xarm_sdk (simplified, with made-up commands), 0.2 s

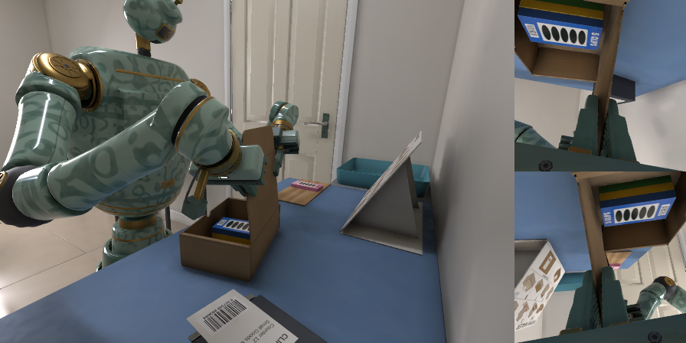R 537 -191 179, -1 77 -63, -99 -10 -10, 6. L 520 -16 177, 13 -75 -64, 99 8 11, 7. Base. Camera 735 -601 328, -39 89 -24, 91 41 2
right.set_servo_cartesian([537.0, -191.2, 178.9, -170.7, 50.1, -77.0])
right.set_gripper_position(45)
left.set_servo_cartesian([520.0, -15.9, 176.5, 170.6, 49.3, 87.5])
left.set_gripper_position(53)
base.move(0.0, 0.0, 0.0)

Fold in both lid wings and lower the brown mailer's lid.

right.set_servo_cartesian([527.3, -191.8, 175.5, -161.4, 49.3, -70.9])
right.set_gripper_position(3)
left.set_servo_cartesian([509.8, -17.7, 173.2, 161.7, 48.4, 81.3])
left.set_gripper_position(50)
